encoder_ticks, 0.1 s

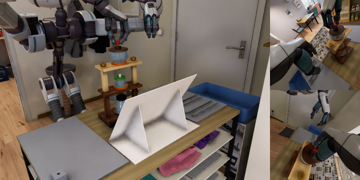R joints 149 33 -108 98 -48 53 154, 678 41 421, 0 1 -100, 18 98 1, 15, tips 21 39 153, 29 77 154, 6 71 155. L joints 111 66 -54 115 89 -84 18, 651 282 423, 0 0 -100, -86 50 0, 59, tips 21 -18 153, 34 -98 154, 9 -98 154. Torso joints 448. Base. Camera 1548 -568 588, -72 58 -38, 64 77 -3
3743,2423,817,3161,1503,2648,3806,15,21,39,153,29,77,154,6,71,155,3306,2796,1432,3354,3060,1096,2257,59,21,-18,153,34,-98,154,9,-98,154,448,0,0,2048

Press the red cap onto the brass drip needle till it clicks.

3742,2424,815,3164,1501,2645,3807,0,21,47,151,29,72,153,6,68,153,3306,2796,1432,3354,3061,1096,2257,60,21,-18,153,34,-98,154,9,-98,154,448,0,0,2048
